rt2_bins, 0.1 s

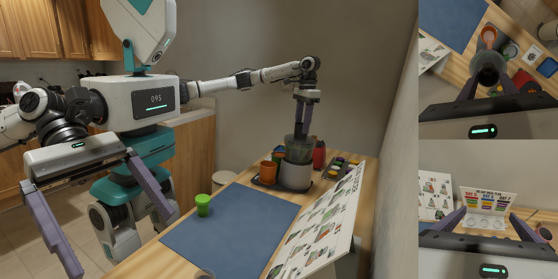R 518 -422 303, 82 -7 -57, -9 -100 0, 128. L 567 415 263, 1 0 -100, -64 77 -1, 56. Base. Camera 750 -573 531, -52 79 -33, 83 55 1

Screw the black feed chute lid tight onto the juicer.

0 128 128 128 128 128 128 0 128 128 128 127 128 115 162 128 128 128
